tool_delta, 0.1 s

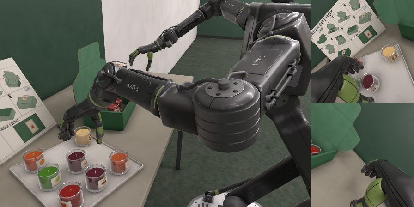R -76 326 1184, -33 94 -4, -93 -33 -13, 75, tips 15 2 125, 21 92 125, 4 92 125, -12 92 122, -27 91 109. L -196 365 557, -5 100 -1, 96 5 -27, 76, tips 15 -1 124, 21 -92 126, 4 -92 126, -12 -92 121, -27 -93 107. Base. Camera 1257, 1 42 91, 100 -2 0

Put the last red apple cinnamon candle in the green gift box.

R500500500500500500499t500500500i500500500m500500500r500500500l499503499 L437516505498501497501t500500500i500500500m500499500r500500500l500500500 B500500500
